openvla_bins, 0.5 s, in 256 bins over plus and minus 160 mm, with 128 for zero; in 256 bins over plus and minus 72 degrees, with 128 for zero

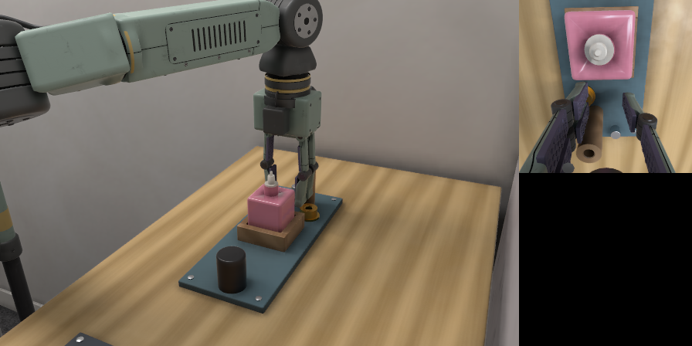R 42 21 741, 2 91 42, -88 -18 43, 41. Camera 388, -2 -91 -42

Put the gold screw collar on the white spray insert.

150 131 125 128 133 131 87
